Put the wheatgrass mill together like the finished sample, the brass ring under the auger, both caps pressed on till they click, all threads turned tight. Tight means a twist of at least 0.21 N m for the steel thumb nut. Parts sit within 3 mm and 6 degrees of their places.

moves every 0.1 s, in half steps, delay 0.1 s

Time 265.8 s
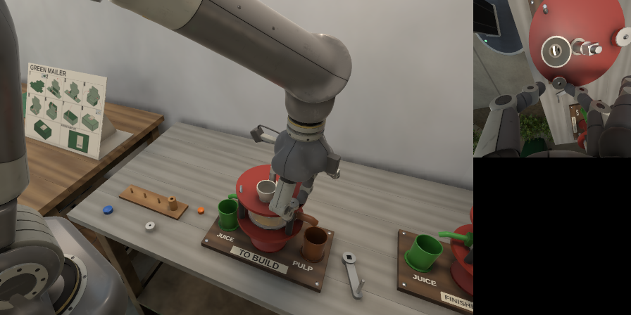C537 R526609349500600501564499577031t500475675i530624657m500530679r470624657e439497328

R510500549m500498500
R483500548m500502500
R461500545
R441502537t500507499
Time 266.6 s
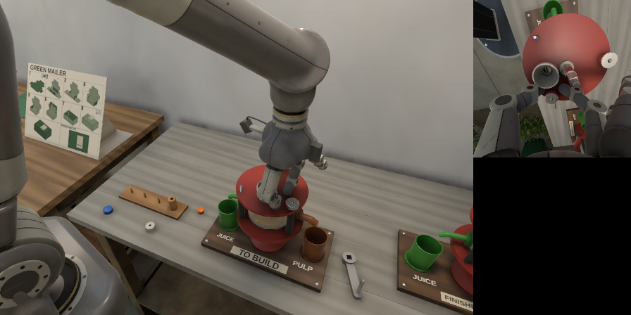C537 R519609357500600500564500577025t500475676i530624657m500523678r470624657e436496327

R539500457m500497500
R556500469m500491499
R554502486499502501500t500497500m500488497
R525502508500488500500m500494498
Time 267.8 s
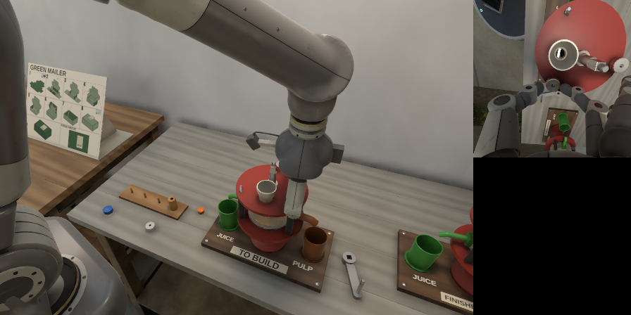C537 R525610353500600504525496597030t500472676i530624657m500526678r470624657e440497327

R497500503500494500500
hold
hold
Rt500503500m500497500
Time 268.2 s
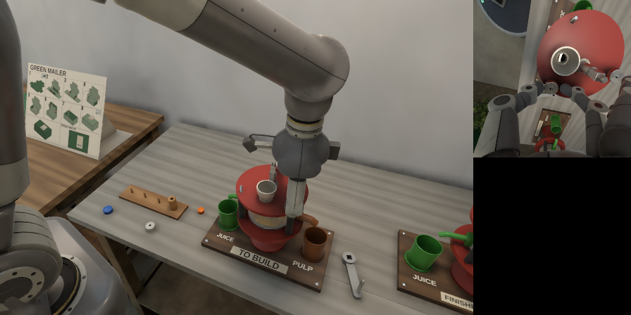C537 R525610354500600504520496598030t500472676i530624657m500526678r470624657e439497327

Rt500504500m500496500
Rt500504500
Rt500499500m500496500
Rt500501500m500501500
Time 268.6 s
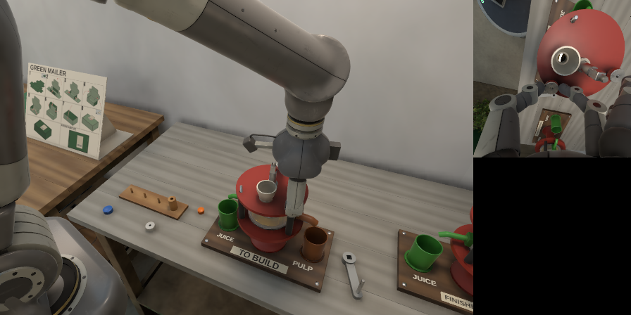C537 R525610354500600504520496598026t500473676i530624657m500522678r470624657e440497327

Rt500509497i500497502m500488496r500498501
Rt500518494i500493506m500476490r500495504
Rt500523491i500492506m500467485r500493506
R500500500500502500500i500492506r500492506
R500500500500512500500t500523491i500492506m500468485r500492506
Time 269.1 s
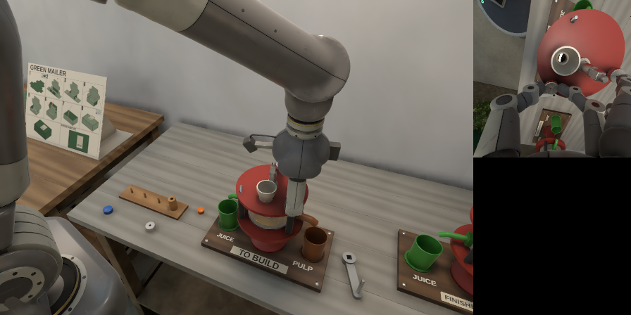C537 R525610354500600504521496598021t500476675i530617663m500520677r470619662e440497327

R500500500500522500500i500492505r500492506
R500500500500526500500t500522491i500492505r500492505
R500500500500528500500i500492505r500492505
R500498500500530500500i500492505r500492505
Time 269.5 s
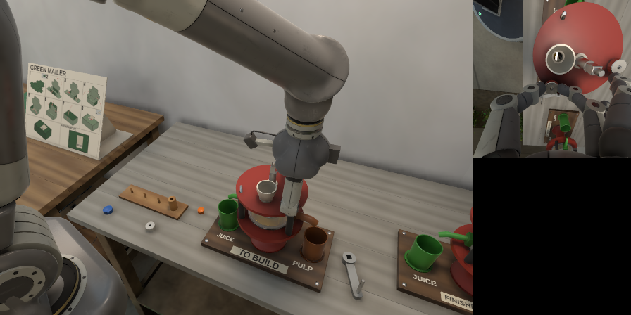C537 R525610354501600504536496593020t500476675i530608669m500520677r470608669e439497327

R500498500500530500500i500492505r500492505
R500500500500530500500i500492504r500493504
R499500501500528500500
R500500500500498500500
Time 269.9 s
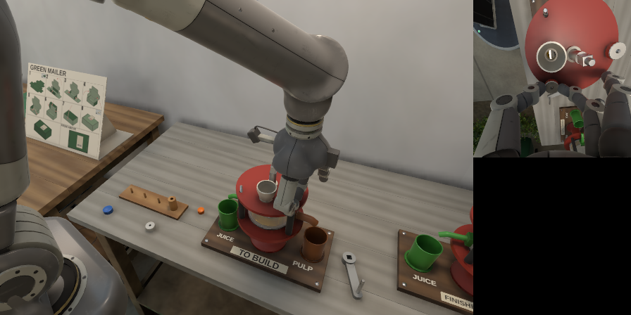C537 R525610353502600503557496582021t500476675i530597675m500520677r470599675e439497327

Ri500497501r500498500
hold
Rr500498501
Rr500498501
R499500501500502500500t500521492m500469486r500497501
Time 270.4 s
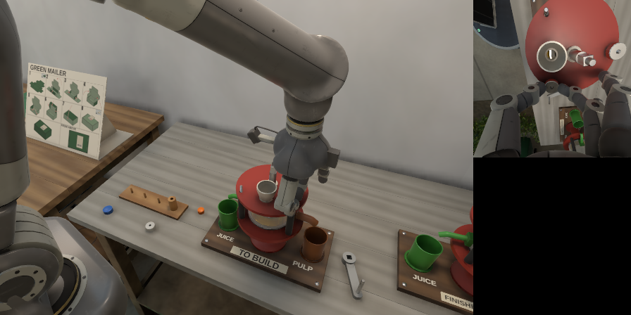C537 R525610354502600503553496585021t500476675i530594676m500520677r470597675e439497327

R496498501500510500500t500517494i500499501m500475490r500497501
R494498503500520500500t500519492m500472487
R493500504500526500500t500521491m500468485
R492500506500530500500t500522491
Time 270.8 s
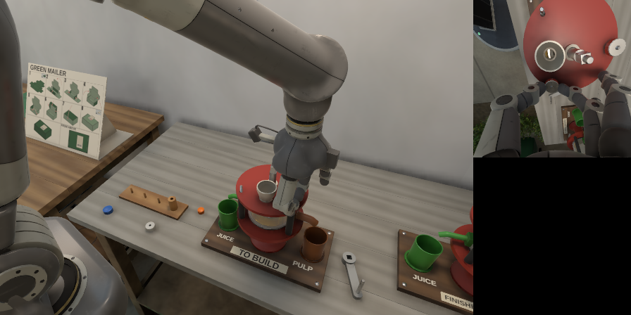C537 R525610353502600503558496581021t500476675i530594677m500520677r470594676e438497327

R492500509501530501500i500501499r500501500
R490502510501530501500
R489502511503532503500
R487502513504532501500
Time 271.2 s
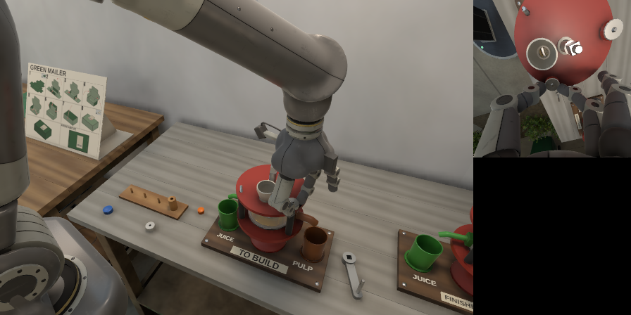C537 R526610352504600501575497566019t500477675i530594676m500519677r470595676e438497328

R486502517504526501500
R485500521504518501500
R486500523504512501500
R485500524504512501500t500521491m500470485
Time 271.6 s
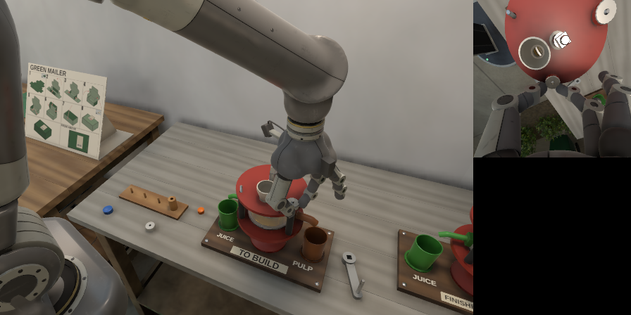C537 R526610351504600500584497554015t500478675i530594676m500517676r470595676e438497328

R485500524504512501500
R486500525504512501500
R486500525504520501500
R485500527506526500500
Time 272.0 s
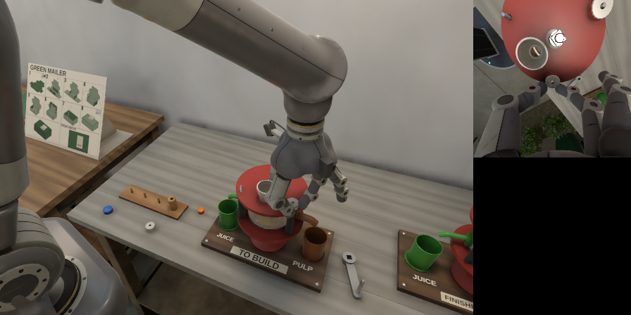C537 R527610350504600499588497547011t500480675i530595676m500514676r470595676e438497329

R483500528507530501500
R485500530507530501500
R486500534504522501500t500519492m500475488
hold
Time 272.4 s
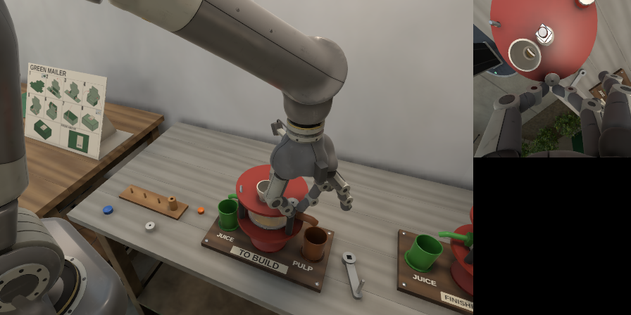C537 R526610349504600499595496530001t500483674i530595676m500507673r470595676e438497329

hold
hold
R499500507500500500500
hold
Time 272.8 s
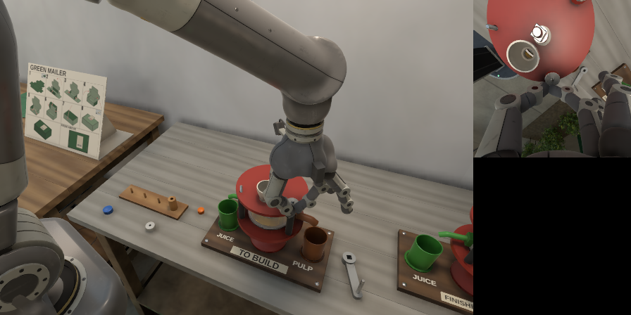C537 R526610349504600499596496526000t500484674i530595676m500503671r470595676e437497329

Rt500518492m500482491
R497502508
R499500501500500500500m500481491 B500500500
Rt500518492
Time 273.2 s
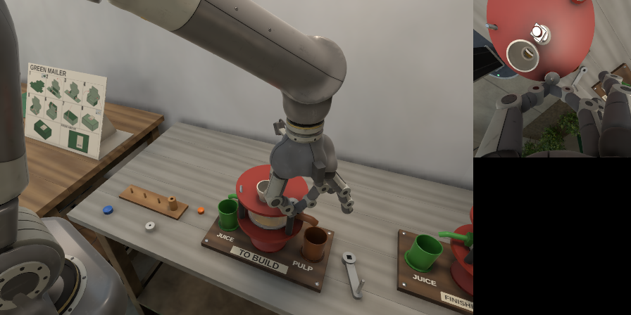C537 R526610349504600498596496527000t500486674i530595676m500503672r470595676e437497329

hold
Rt500517492m500481490
R500500500 B500500500
R500500500t500516491m500482489
Rt500515491
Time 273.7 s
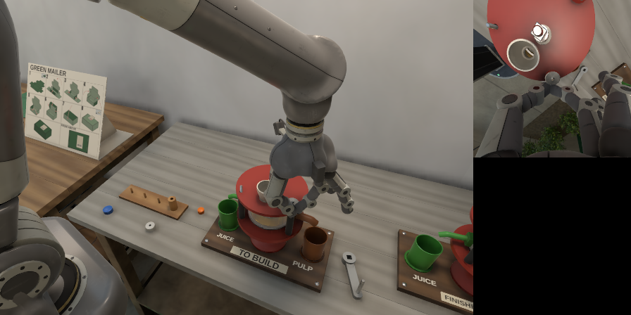C537 R526610349504600498596496527000t500486674i530595676m500504672r470595676e437497328

Rm500483490
Rt500514491m500484490
R496500516503500500500t500510493i500504499m500489493r500504498
R490500533504500501500t500496499i500514493m500506501r500516491
R487500538506500503500t500482502i500522487m500524506r500517491
R489500537504500501500t500479503i500520487m500529508r500520487
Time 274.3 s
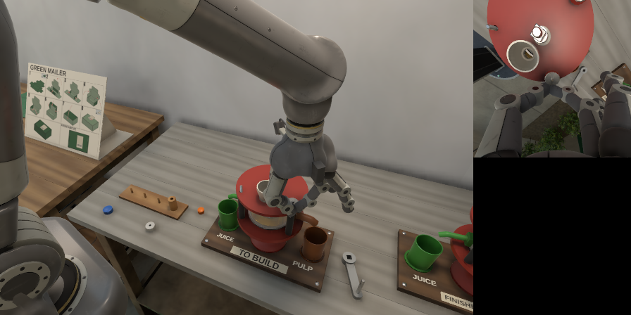C537 R526610349504600499597496526000t500484672i530603672m500505671r470604672e437497328

R490500538t500484503i500516489m500532509r500516489
Rt500493501i500510492m500530508r500512490
Rm500511502
R503502492t500501501m500497500
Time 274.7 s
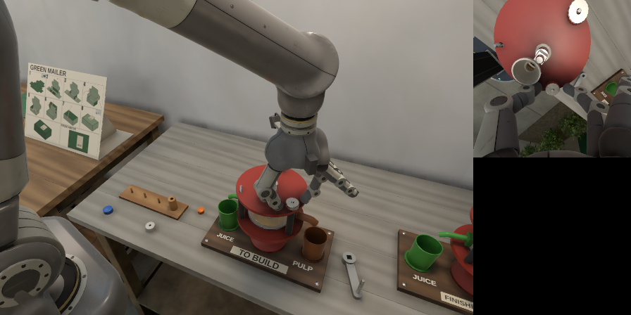C537 R524610355503600500596497526046t500467675i530623658m500537679r470622659e437497329

R501502496t500502501m500492499r500505496
R501502499t500503501m500492499
Rr500503497
Rt500503501
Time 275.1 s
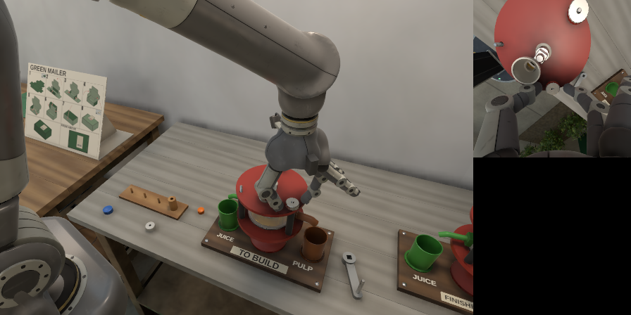C537 R524610354503600501596497526039t500469676i530624657m500531679r470624657e437497329

R501502499
R503500500t500503500m500499499
R503500500
Rt500502500m500498500
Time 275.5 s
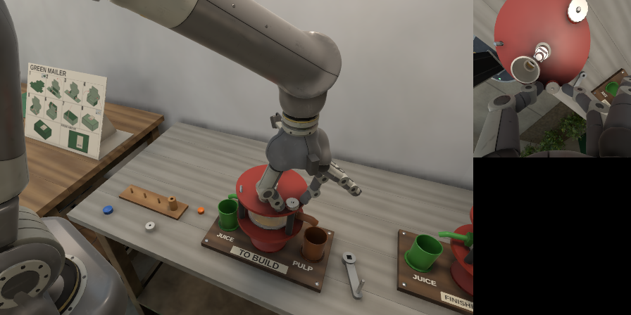C537 R525610354503600501597497526034t500472676i530624657m500528678r470625657e437497329

Rm500499500
Rt500501500
Rt500502500m500498500
R500500500501492499500
R500500500501480499500
R500500500500472500500t500500499
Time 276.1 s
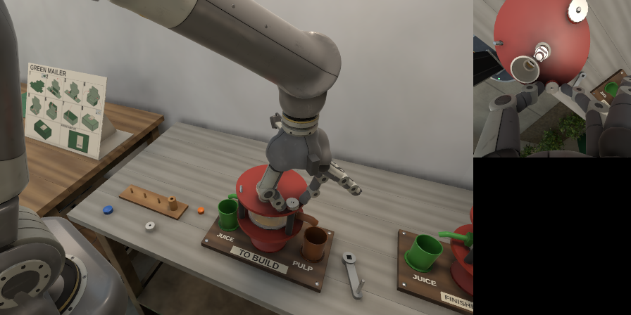C537 R525610354504600501596496528030t500473676i530624657m500527678r470625657e437497329

R500500500500470500500
R501500499500472500500t500499500
R501498499500472500500t500498500
R501500501500470500500
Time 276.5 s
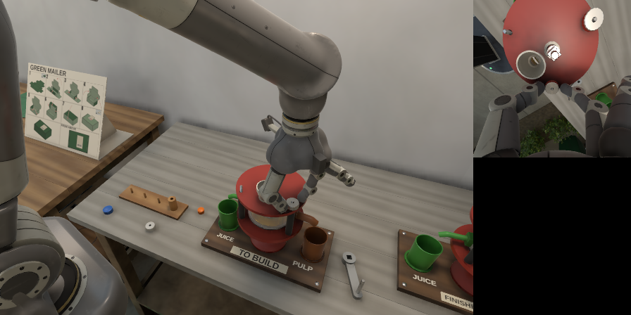C537 R525610354503600502588496548029t500473676i530624657m500526678r470625657e437497328

R501500501500470500500
R500502500500472500500
R500504500500472500500
R500504500500480500500
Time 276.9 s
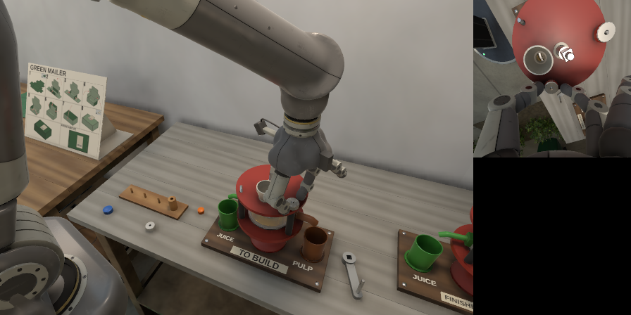C537 R525610354503600503574496567031t500472676i530624657m500526678r470625657e438497327

R501504499500492500500
hold
hold
Rt500504501m500495500
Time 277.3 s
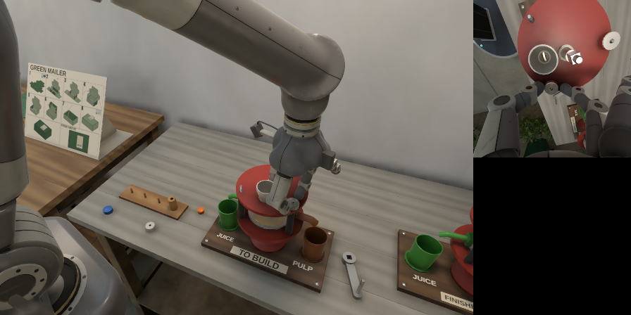C537 R525610354502600503568496574030t500472675i530624657m500526678r470625657e438497327

hold
Rm500495500
Rt500501500m500495500
Rt500506498i500499500m500492497r500499501
Rt500515494i500496503m500479491r500493506
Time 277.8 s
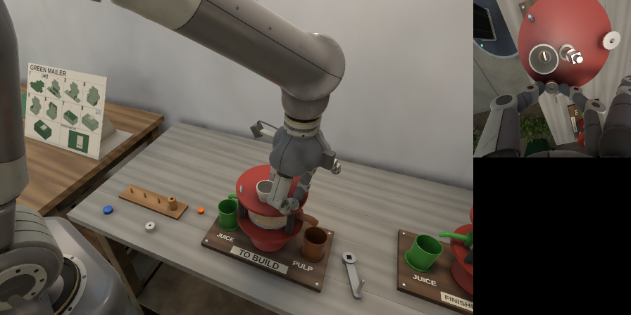C537 R525610354502600503568496574024t500474676i530624657m500522679r470625657e438497327

Rt500522491i500493506m500469485
Rt500523490i500493505m500468484r500492506
Rt500522491i500494504r500492506
Ri500495503r500492506
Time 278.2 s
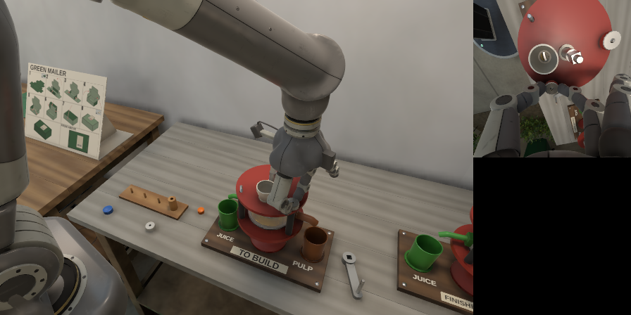C537 R525610354502600503568496574020t500476675i530612667m500520677r470616664e438497327

Ri500499501r500492505
Rr500492505
Ri500503498r500492505
R500502500500508500500r500492505
